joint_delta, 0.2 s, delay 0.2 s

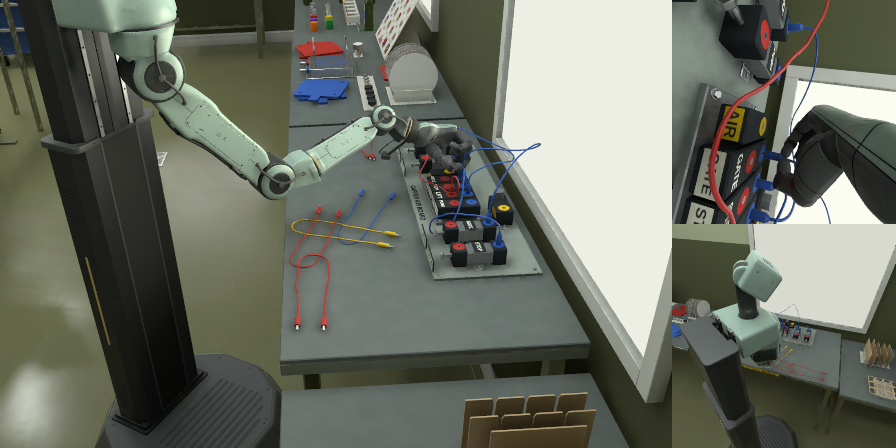R joints -60 32 76 -40 -52 -25, 588 583 90, 83 -20 -53, 28 96 8, 0, tips 22 44 129, 25 65 132, 8 52 89, -13 48 80. Torso joints 575. Base. Camera 1114 -1026 906, -43 74 -51, 87 49 -4

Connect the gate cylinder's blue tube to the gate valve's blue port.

R500496501498505506500t504526483i505476481m500500493r500500494 B500500500
